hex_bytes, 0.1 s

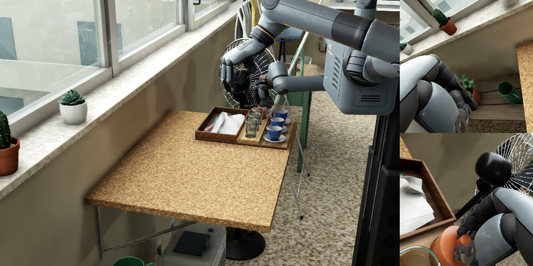R 264 710 2009, -3 99 10, -31 -10 95, 13, tips 17 30 123, 25 59 125, 6 60 125, -14 43 57. L 94 384 1219, -1 100 0, 97 1 25, 0, tips 23 -44 81, 23 -47 124, 6 -44 75, -13 -40 67. Base. Camera 794, 0 39 92, 100 0 0

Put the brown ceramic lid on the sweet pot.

800800800800800800D147FF7E8801801814801800815801800800800800800800800800800FFF800800800800800800800800800800800800800800800
